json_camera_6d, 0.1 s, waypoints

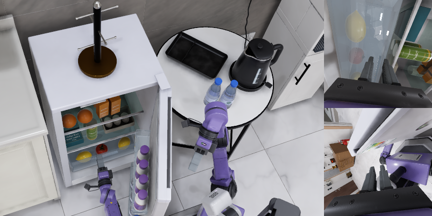R 112 210 1593, -36 90 26, 17 -21 96, 14. L -318 257 2253, -26 -83 49, 11 -53 -84, 26. Camera 2305, 12 -50 -86
{"right": {"position": [0.112, 0.210, 1.593], "rotation": [-0.916, -0.393, 0.081, 0.174, -0.207, 0.963], "gripper": 0.014}, "left": {"position": [-0.318, 0.257, 2.253], "rotation": [-0.958, 0.169, -0.231, 0.109, -0.529, -0.842], "gripper": 0.026}}

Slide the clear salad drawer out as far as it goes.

{"right": {"position": [0.112, 0.210, 1.593], "rotation": [-0.916, -0.393, 0.081, 0.174, -0.207, 0.963], "gripper": 0.014}, "left": {"position": [-0.317, 0.258, 2.253], "rotation": [-0.956, 0.174, -0.236, 0.110, -0.533, -0.839], "gripper": 0.000}}
